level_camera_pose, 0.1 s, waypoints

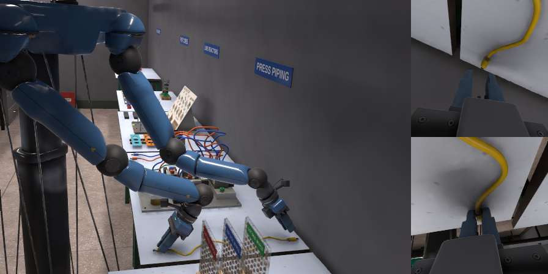R -96 741 1141, -55 83 -13, 24 0 -97, 12. L 349 699 1252, 60 80 -3, -29 25 92, 24. Base. Camera 1559, 2 29 96, 100 -7 0
R476685535445583487524500403012 L587675563560580497471525592024 B500500500

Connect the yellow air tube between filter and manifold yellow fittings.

R480683537445583486524500403000 L588675563561579499471523593024
